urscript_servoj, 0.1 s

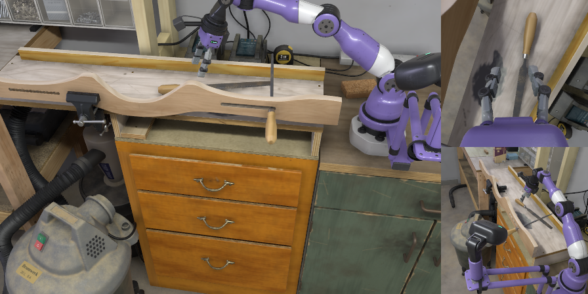R joints 1 46 38 -13 75 164, 501 12 103, 36 5 -93, 45 -89 12, 46. Camera 252 1018 734, 14 -73 -67, -99 -17 -3
servoj([0.0227, 0.8018, 0.6550, -0.2278, 1.3147, 2.8614])
rq_move(113)

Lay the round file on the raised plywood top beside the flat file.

servoj([-0.0122, 0.6589, 0.8145, -0.2946, 1.3042, 2.8003])
